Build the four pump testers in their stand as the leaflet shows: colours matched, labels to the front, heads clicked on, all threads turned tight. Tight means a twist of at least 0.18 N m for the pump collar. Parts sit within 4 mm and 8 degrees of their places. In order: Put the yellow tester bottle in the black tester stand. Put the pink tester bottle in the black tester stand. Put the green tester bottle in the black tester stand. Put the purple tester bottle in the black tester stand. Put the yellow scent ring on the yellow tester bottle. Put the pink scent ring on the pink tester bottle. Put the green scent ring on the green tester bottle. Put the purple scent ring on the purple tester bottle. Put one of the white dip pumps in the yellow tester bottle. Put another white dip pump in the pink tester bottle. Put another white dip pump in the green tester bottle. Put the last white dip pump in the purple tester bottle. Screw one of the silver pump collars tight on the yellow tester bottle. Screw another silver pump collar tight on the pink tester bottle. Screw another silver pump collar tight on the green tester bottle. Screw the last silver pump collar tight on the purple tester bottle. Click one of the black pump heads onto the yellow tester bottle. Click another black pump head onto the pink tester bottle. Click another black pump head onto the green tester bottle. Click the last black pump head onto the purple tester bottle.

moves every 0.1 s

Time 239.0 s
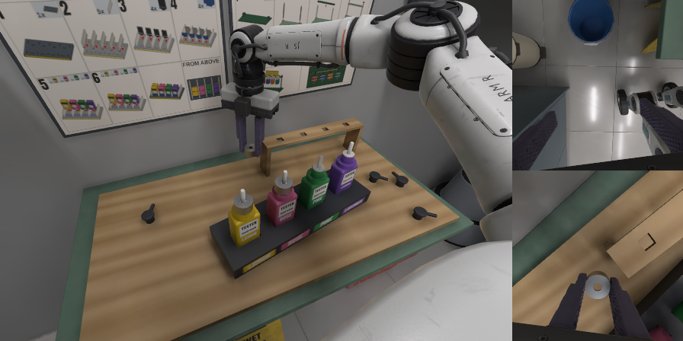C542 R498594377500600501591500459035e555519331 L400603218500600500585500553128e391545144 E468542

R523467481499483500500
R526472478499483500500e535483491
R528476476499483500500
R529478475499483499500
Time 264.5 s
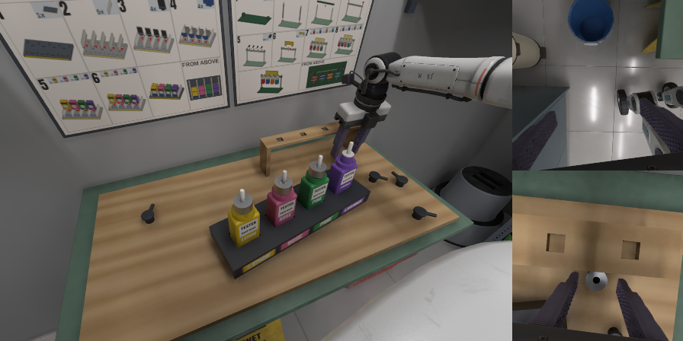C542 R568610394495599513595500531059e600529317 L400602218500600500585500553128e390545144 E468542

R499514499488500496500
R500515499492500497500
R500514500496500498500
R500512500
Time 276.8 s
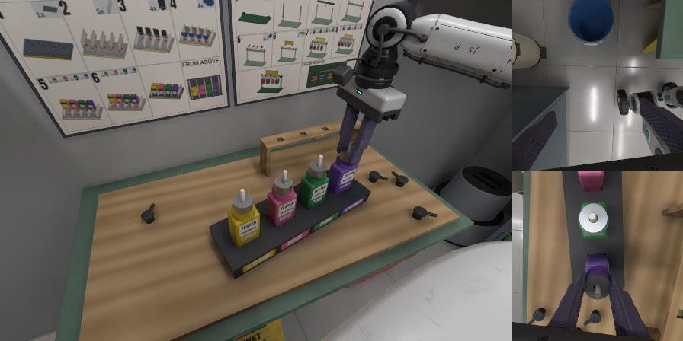C542 R555585358500600500467500594035e610527308 L400602218500600500585500553128e390545144 E468542

R500500500500554500500
R500500500500554500500
R500500500500555500500e499496500
R500500500500555500500
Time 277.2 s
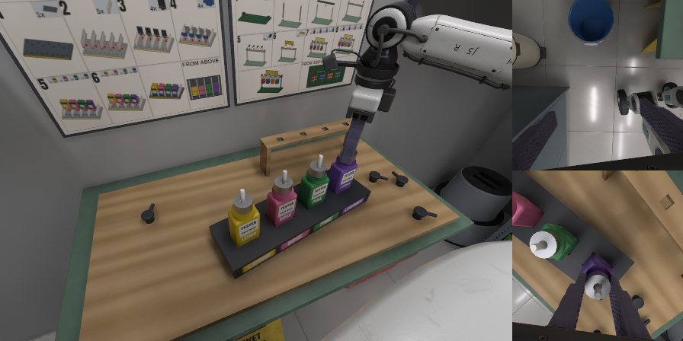C542 R555585358500600500556500583035e610526308 L400602218500600500585500553128e390545144 E468542

R500500500500554500500
R501500500500554500500
R500500500500554500500
R500500500500555500500
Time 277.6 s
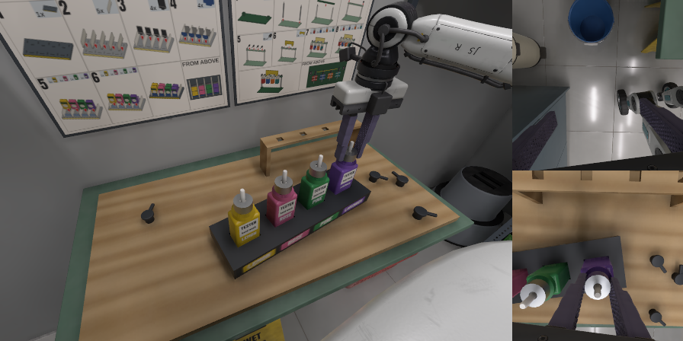C542 R555585358499600500599501514035e610527308 L400602218500600500585500553128e390545144 E468542

R500500500500555500500e500498500
R500500500500554500500
R500500500500554500500
R500500500500555500500
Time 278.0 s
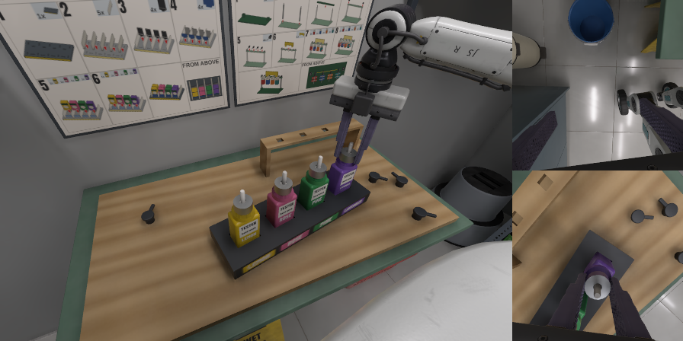C542 R555586358499600500577501436035e610527308 L400603218500600500585500553128e390545144 E468542

R500500500500555500500
R500500500499554500500e499496500
R500500500499554500500
R500500500500555500500
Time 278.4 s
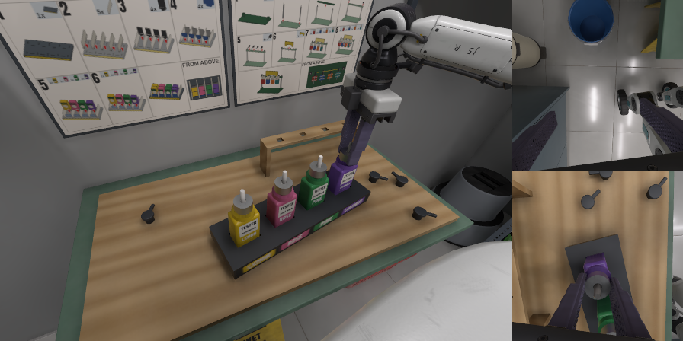C542 R555586358499600500505500400035e610526308 L400603218500600500585500553128e390545144 E468542

R500500500500551500510
R500500500500531500508
R500500500500511500500
hold
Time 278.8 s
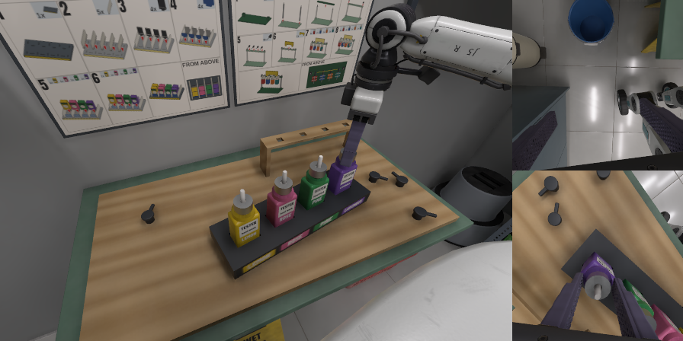C542 R555586358500600500457500410045e610526308 L400603218500600500585500553128e390545144 E468542

R500500500500496500500
R500500500500476500500
R500500500500456500500
R500500500500447500500e499496500
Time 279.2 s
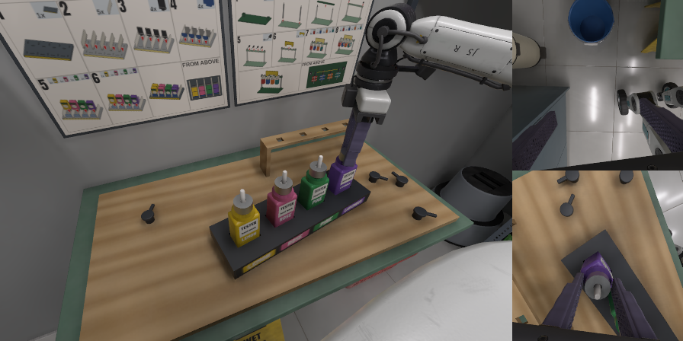C542 R555586358500600500490500400043e610527308 L400603218500600500585500553128e390545144 E468542

R500500500500446500500
R500500501500446500500
R501501500500445500500
R500500500501445500500
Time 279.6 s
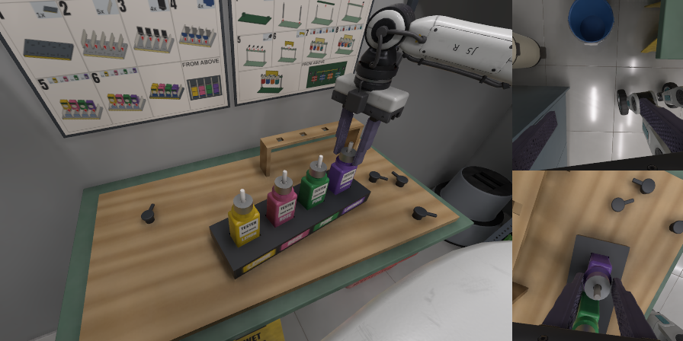C542 R555586358500600499567500426043e610526308 L400602218500600500585500553128e390545144 E468542

R500500500501446500500
R500500500500446500500
R500500500500446500500e500499500
R500500500500445500500
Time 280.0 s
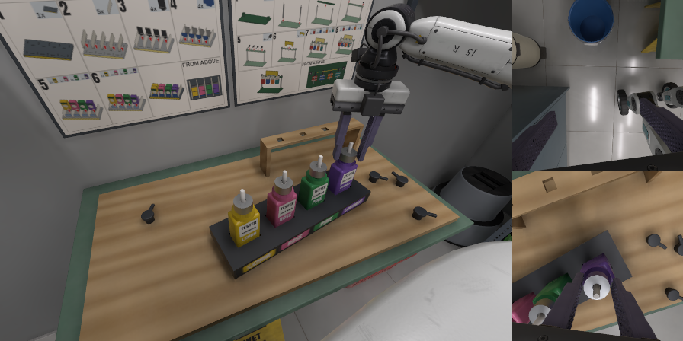C542 R555586358500600500599500489043e610527308 L400603218500600500585500553128e390544144 E468542

R500500500500445500500
R500500500500446500500
R500500500500446500500e500497499
R500500500500446500500
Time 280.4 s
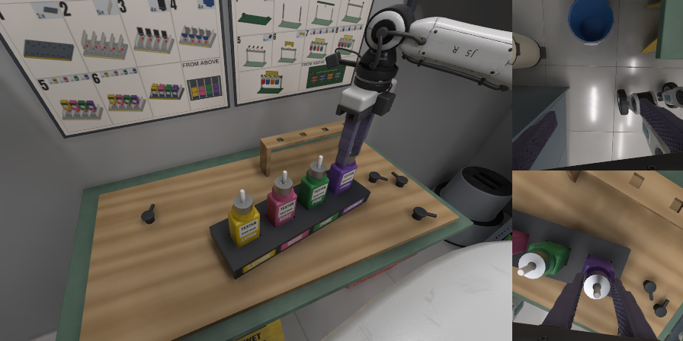C542 R555586358500600500568500574043e610526308 L400603218500600500585500553128e390545144 E468542

R499499500500446501500
R500500500500445500500
R501500500500445500500
R500500500500446500500
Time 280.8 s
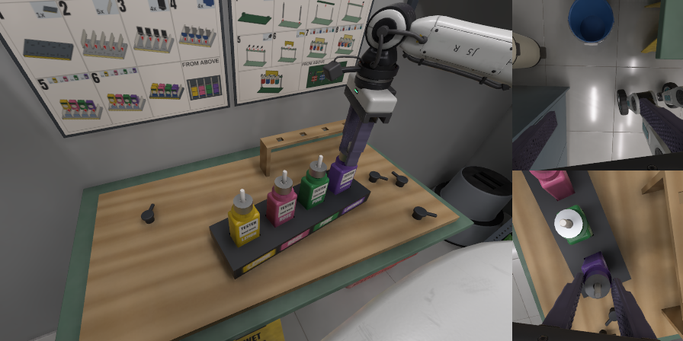C542 R555586358500600500501500600043e610527308 L400602218500600500585500553128e390545144 E468542

R500500500500446500500
R500500500500446500500e499496500
R500500500500446500500
R500500500500445500500
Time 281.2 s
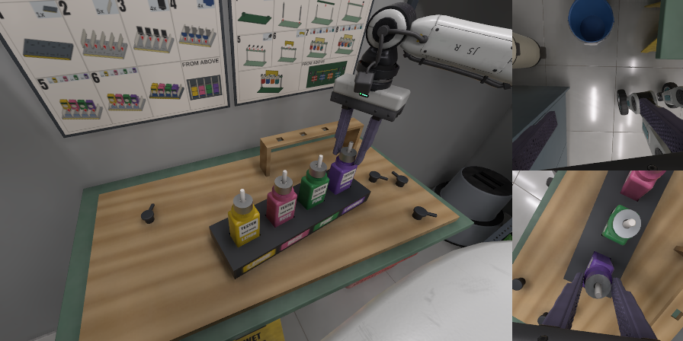C542 R555585358499600500420499560043e610526308 L400602218500600500585500553128e390545144 E468542

R501501500500445500500
R500500500500446500500
R500500500500446500500
R500500500500446500500
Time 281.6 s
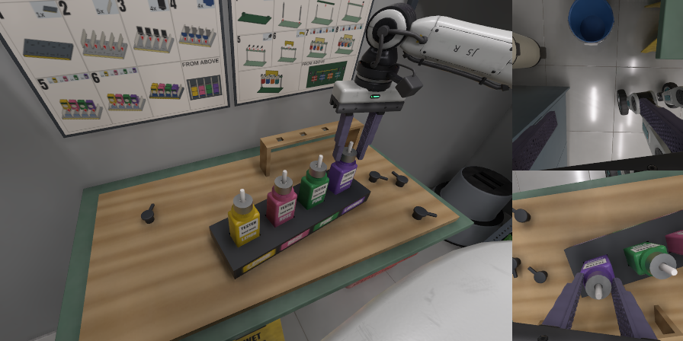C542 R555586358499600500402499481043e610527308 L400602218500600500585500553128e390545144 E468542

R500500500500450500500e500499500
R500500500501469500500
R499500500501489500500
R500500500
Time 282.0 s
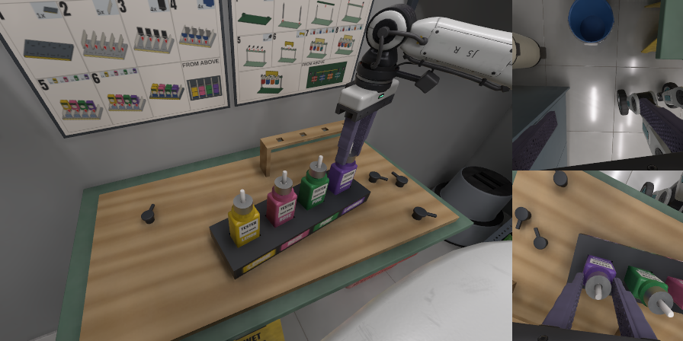C542 R555586358499600500422500438043e610528308 L400603218500600500585500553128e390545144 E468542

R500500500500500500477
hold
hold
hold
hold
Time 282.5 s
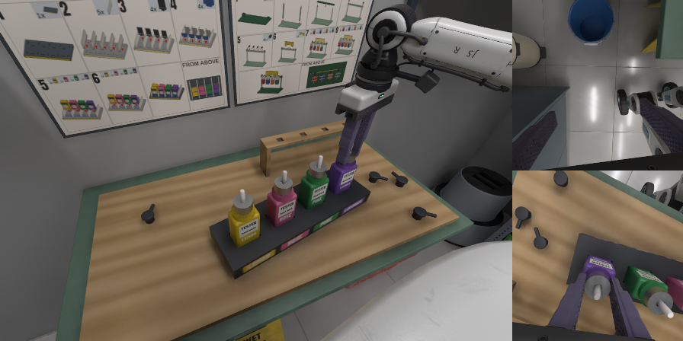C542 R555586358499600500422500438036e610528308 L400603218500600500585500553128e390545144 E468542

hold
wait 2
R500500500500522500500
R500500500500544500500
R500500500499551500500
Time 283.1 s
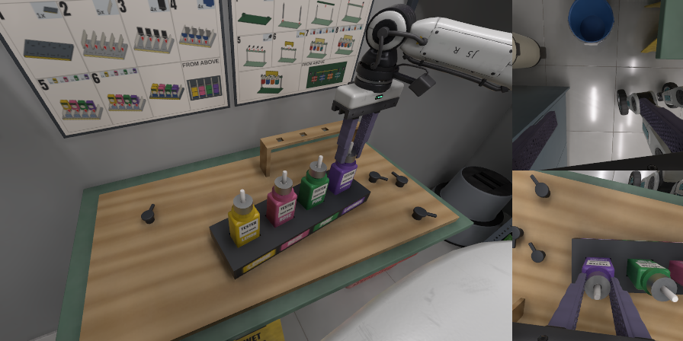C542 R555586358500600500406500466035e610528308 L400603218500600500585500553128e390545144 E468542

R500500500499551500500e499496500
R500500500500552500500
R500500500500552500500
R500500500500552500500
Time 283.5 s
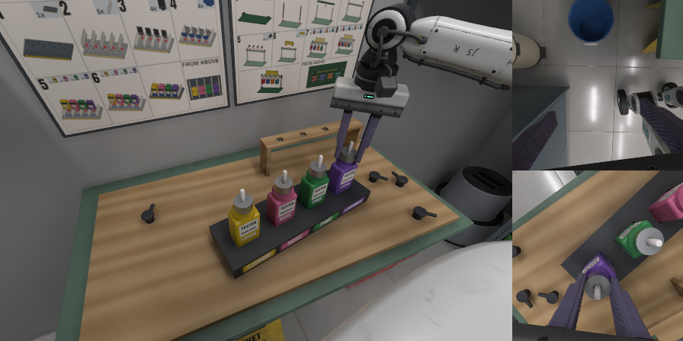C542 R555586358500600500410500543035e610527308 L400602218500600500585500553128e390545144 E468542

R500500500500552500500
R500500500500552500500
R500500500500552500500e500496499
R500500500500551500500
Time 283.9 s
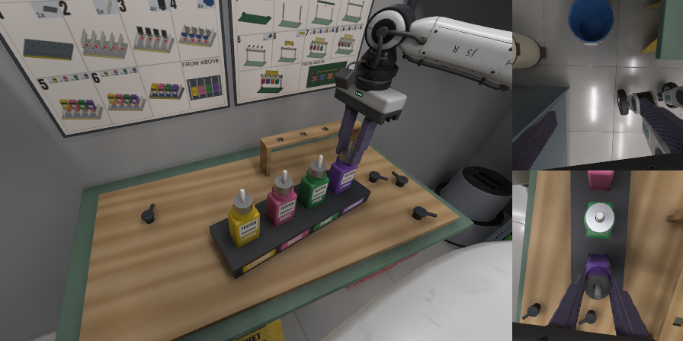C542 R555586358500600500468500595035e610526308 L400602218500600500585500553128e390545144 E468542

R500500500500551500500
R500500500500552500500
R500500500500552500500
R500500500500552500500
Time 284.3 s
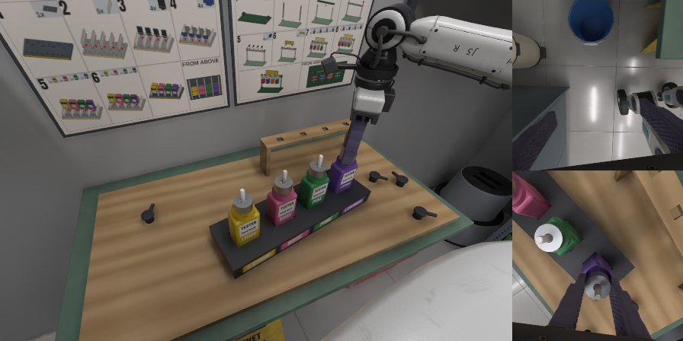C542 R555586358500600500544500590035e610526308 L400602218500600500585500553128e390545144 E468542

R500500500500552500500
R500500500500552500500e501499499
R500500500500552500500
R500500500500551500500
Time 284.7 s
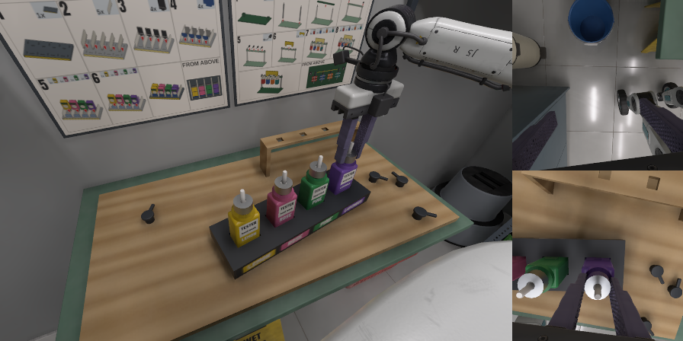C542 R555586358499600500595501531035e610527308 L400603218500600500585500553128e390545144 E468542

R500500500500551500500
R500500500500552500500e500496499
R500500500500552499500
R500500500500552499500
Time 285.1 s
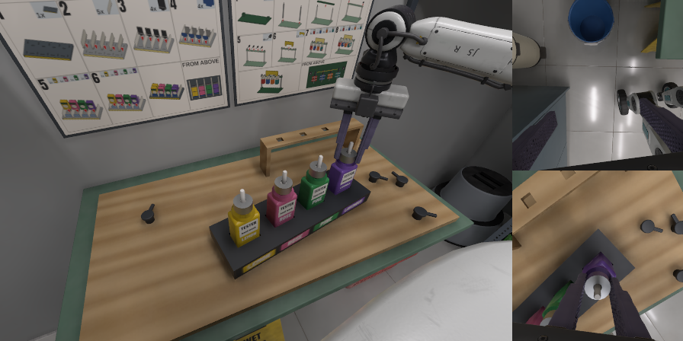C542 R555586358500600500590500456036e610526308 L400603218500600500585500553128e390545144 E468542

R500500500500550500500
R501500500500531500500
R501500501500512500500
hold
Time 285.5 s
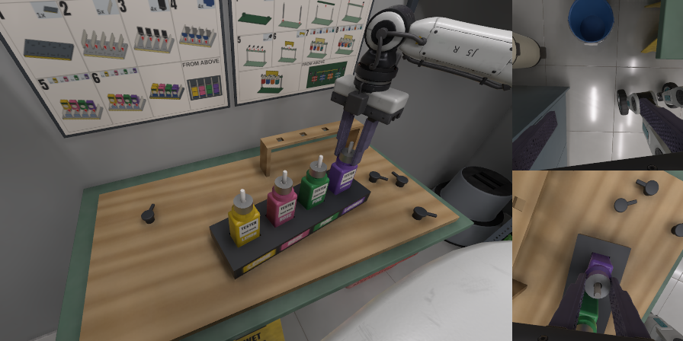C542 R555586358500600500562500421035e610526308 L400603218500600500585500553128e390545144 E468542

R501500501500503500500
R501500501500503500524
hold
hold
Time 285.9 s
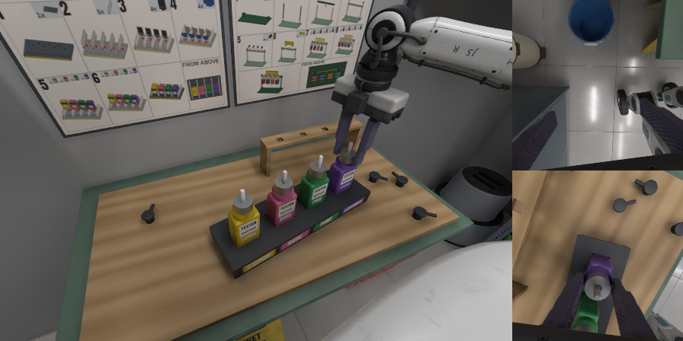C542 R555586358500600500560500420054e610526308 L400603218500600500585500553128e390545144 E468542

hold
hold
R499500499500500500500
hold
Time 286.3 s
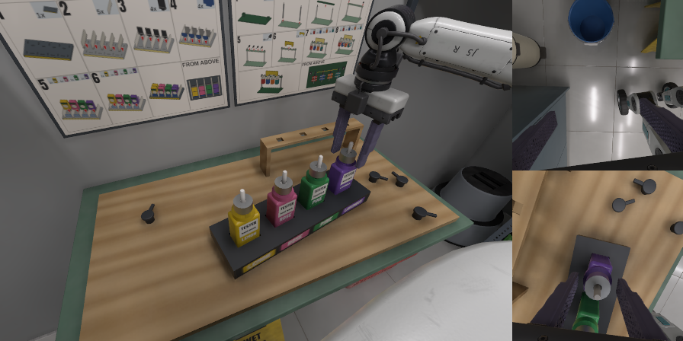C542 R555586358500600500559500419059e610526308 L400603218500600500585500553128e390545144 E468542

hold
hold
R500490500
R500479500
R500470500500499500500
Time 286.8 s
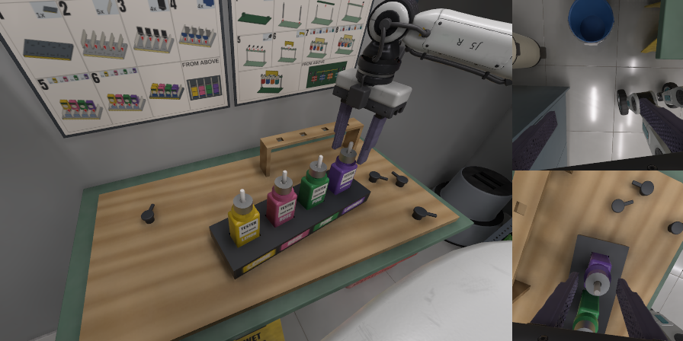C542 R555582358500600500559500419059e610525308 L400603218500600500585500553128e390545144 E468542

R500466500500497500493
R502470501500492500500
R504478502500487500500
R508486504500483500500
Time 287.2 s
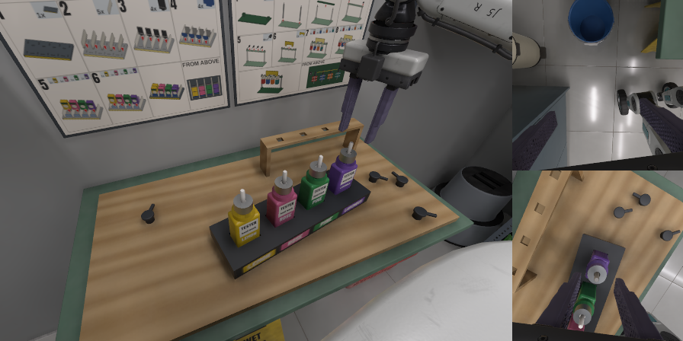C542 R556569359499600500568501427052e608522309 L400603218500600500585500553128e390545144 E468542

R513492507500482499500
R516500508500482499500
R518508509500482500500
R520515510500482500500
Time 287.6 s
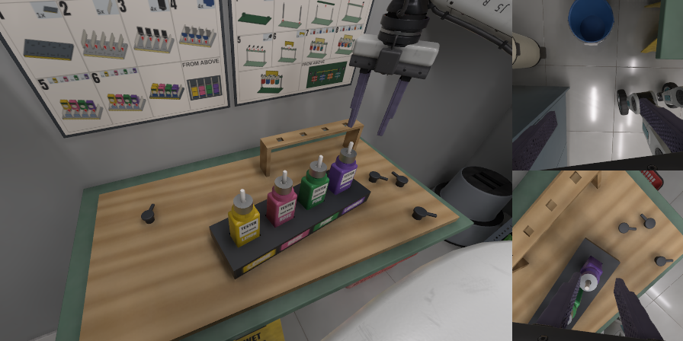C542 R562568362500600500586500449052e610524308 L400603218500600500585500553128e390545144 E468542

R520518510500482500500
R519520509500482500500
R519521509500482500500
R518521509501481500500
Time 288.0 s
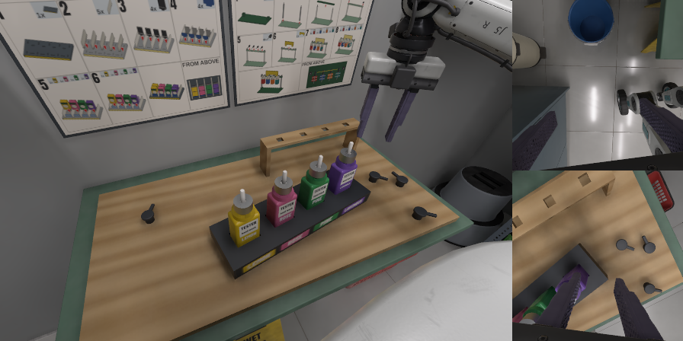C542 R571577366499600499597500475052e612528306 L400603218500600500585500553128e390545144 E468542

R517521508501481500500
R517521508500482499500
R517522508500482499500
R516523508501482500500
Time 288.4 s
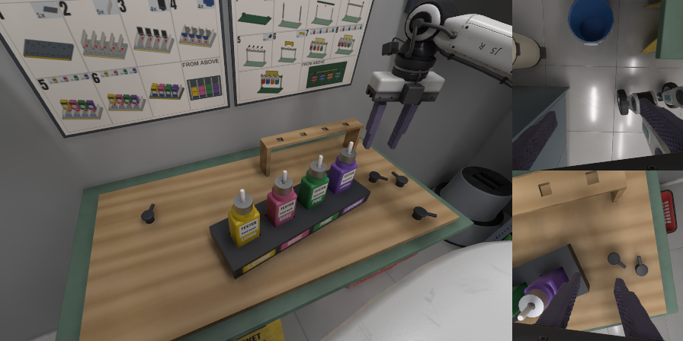C542 R579587370500600499600500503052e613531305 L400603218500600500585500553128e390545144 E468542

R515524507501482500500
R513524507500482500500
R511524506500482500500
R509522505501482500500
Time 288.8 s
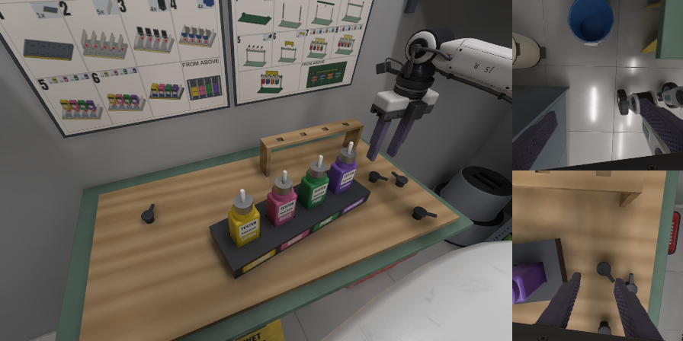C542 R584597373500600499595500531052e614532304 L400603218500600500585500553128e390545144 E468542

R508521503501482500500
R505518502500481500500
R502515502500482500500
R500512501500484500500
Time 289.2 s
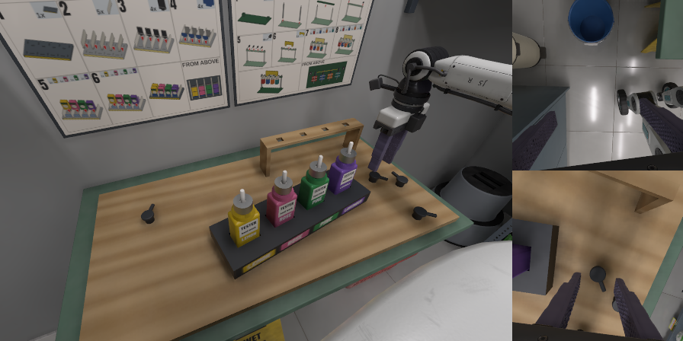C542 R587605374500600499585500553052e614533304 L400603218500600500585500553128e390545144 E468542

R500510500500487500500
R501506500500493500500
hold
hold
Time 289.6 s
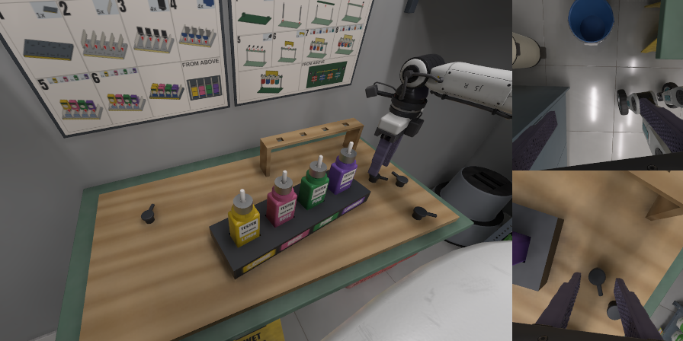C542 R587609374500600499575500566052e614534304 L400603218500600500585500553128e390545144 E468542

R500500500501500500500
hold
hold
R499508500
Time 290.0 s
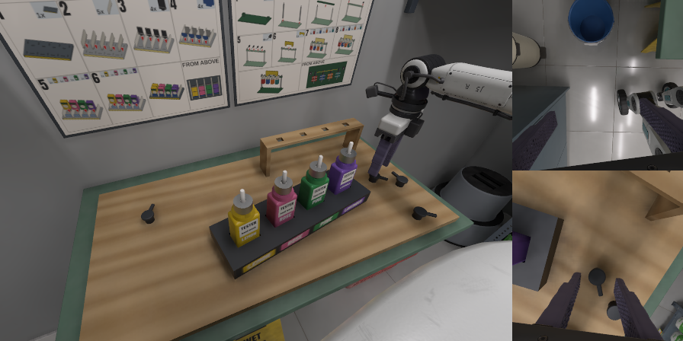C542 R587609374500600500575500566052e614534304 L400603218500600500585500553128e390545144 E468542

R498516500
R499518500
R500516500
R500513500
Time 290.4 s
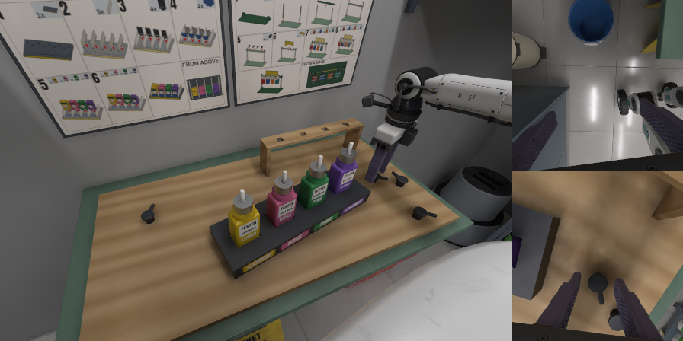C542 R587615374501600500575500566052e613534305 L400603218500600500585500553128e390545144 E468542

R500509500
R500505500
hold
hold
R500500500500500500462
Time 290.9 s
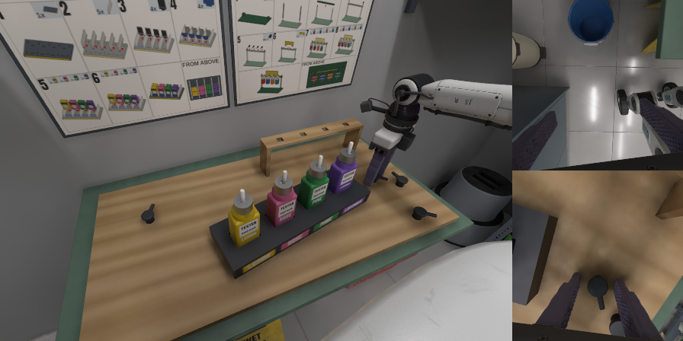C542 R587618374500600500575500566052e613534305 L400603218500600500585500553128e390545144 E468542

hold
hold
hold
hold
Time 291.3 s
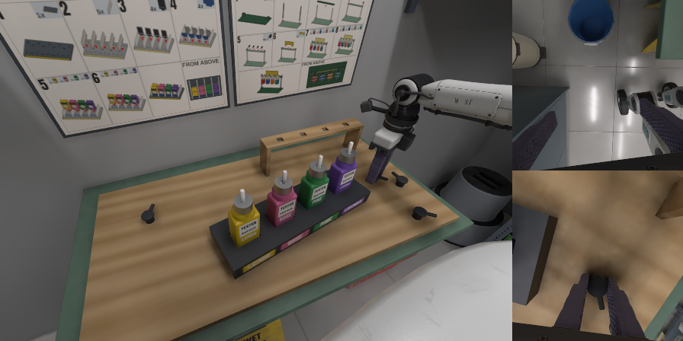C542 R587618374500600500575500566027e613534305 L400603218500600500585500553128e390545144 E468542

hold
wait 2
R500490500
R499478499500501500500
R498467497499504501500
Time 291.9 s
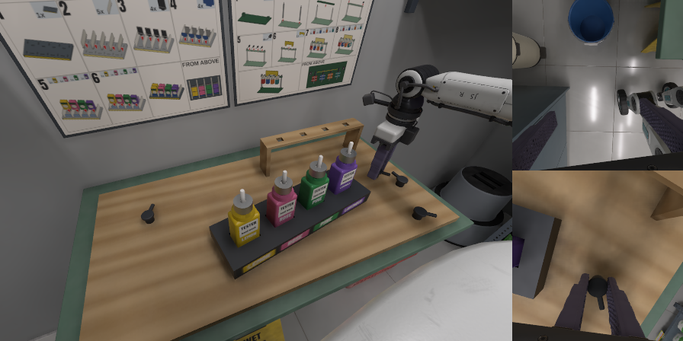C542 R586612373500600500576500565027e614534304 L400603218500600500585500553128e390545144 E468542

R496459494499505500500
R492455489500505500500
R487455483500505500500
R483457478499505500500
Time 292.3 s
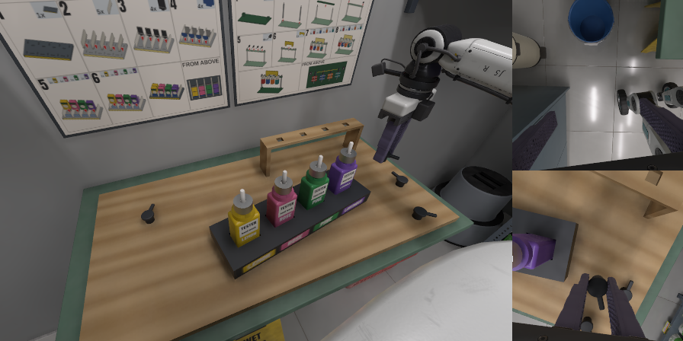C542 R582592368500600501581500558027e616534301 L400603218500600500585500553128e390545144 E468542

R479461474499505499500
R475465471499506500500
R471469469498506500500
R468473468498505500500
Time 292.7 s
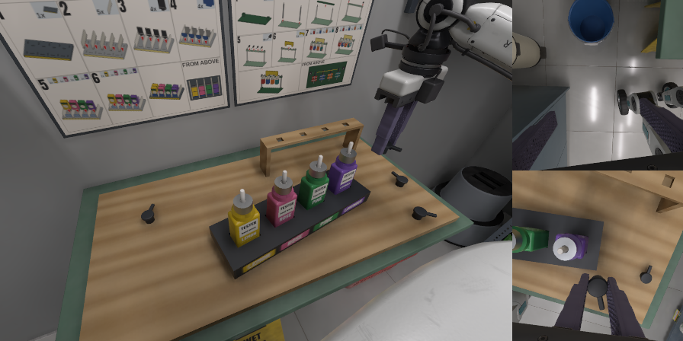C542 R571577355500600501586499551027e617534300 L400603218500600500585500553128e390545144 E468542

R465476468499505500500
R463480468499505500500
R460482469499505501500
R457485471499505501500e488482512
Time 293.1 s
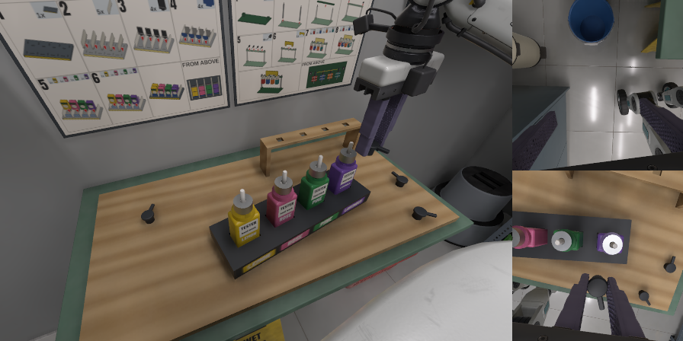C542 R554568342500600501590499544027e614530304 L400603218500600500585500553128e390545144 E468542

R456487472498505501500
R454488474499505500500
R452491476499505500500
R451492479499505501500
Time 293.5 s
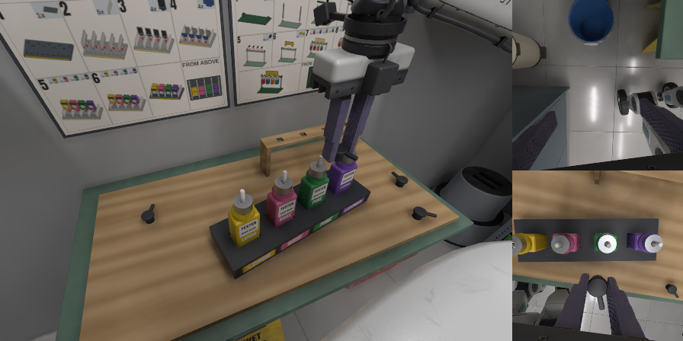C542 R534563331501600501593499537027e605520312 L400603218500600500585500553128e390545144 E468542

R451493481499505501500
R450494483499506501500e463473516
R448496485499506501500e459473514
R448499488500505501500e457478513
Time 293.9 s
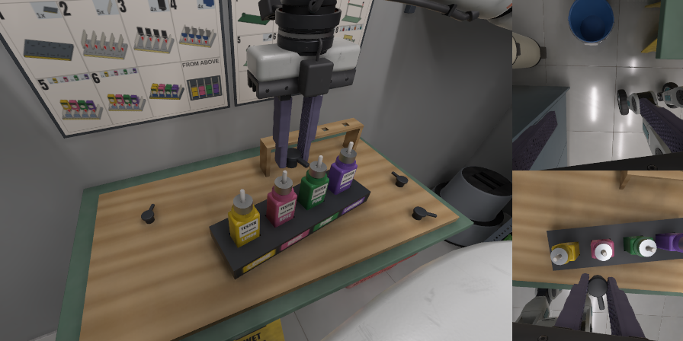C542 R512561324501600500596499529027e588508319 L400603218500600500585500553128e390545144 E468542

R449504491500505501500e456483511
R456513494500505501500
R467521496500505501500
R481523498500504501500
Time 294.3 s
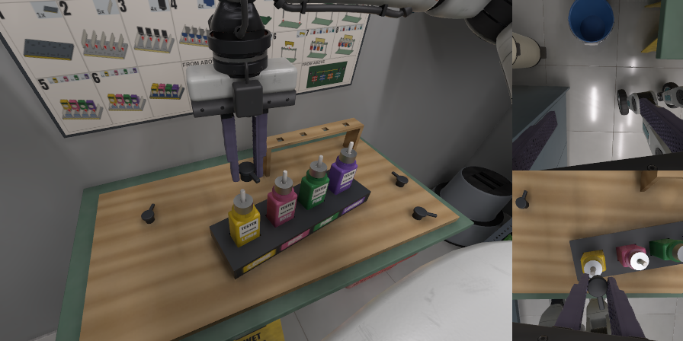C542 R497566322501600500597499523027e571503324 L400603218500600500585500553128e390545144 E468542

R493520500500504501500
R499512500
hold
hold
R500500500
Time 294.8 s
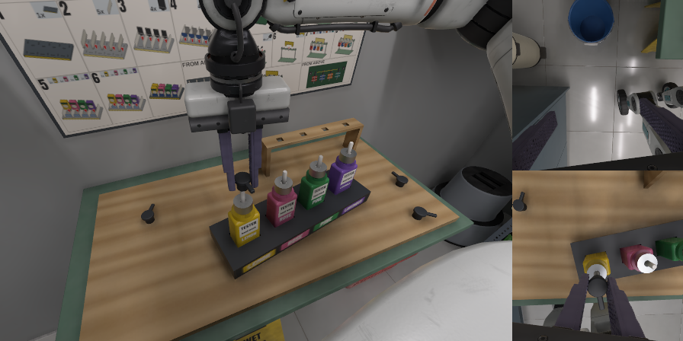C542 R495571321500600500598500519027e569505325 L400603218500600500585500553128e390545144 E468542

R500501500
R500503500500501500500
R499505500499502500500
R499506500499502500500
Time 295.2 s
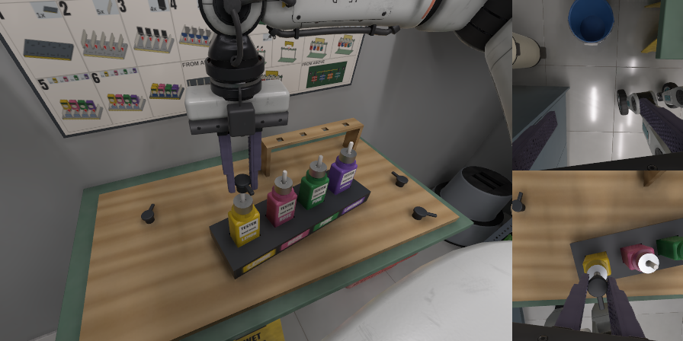C542 R494573321501600499598500518027e569506325 L400603218500600500585500553128e390545144 E468542

R500507500
R500508500
R500509500
R501510500500500500500
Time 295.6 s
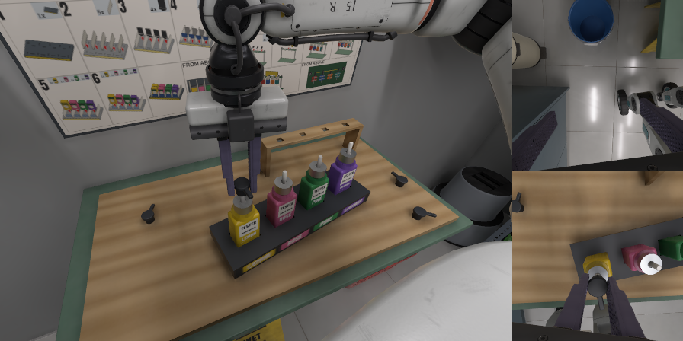C542 R494575322500600500599500517027e569507326 L400603218500600500585500553128e390545145 E468542

R501511500
R501511500
R501506500
R501503500
R501500500
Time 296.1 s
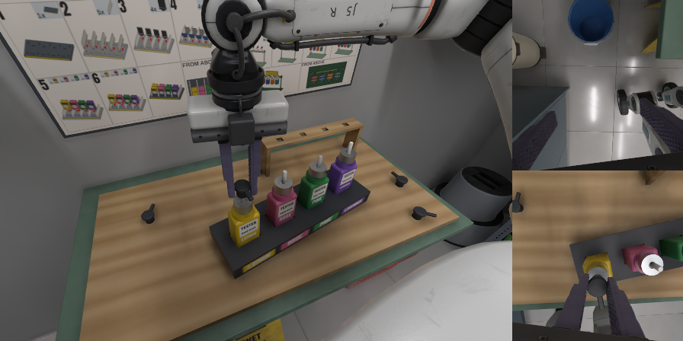C542 R494576322500600500599500517027e569507326 L400603218500600500585500553128e390545145 E468542

hold
hold
R500500500500500500525
hold
hold
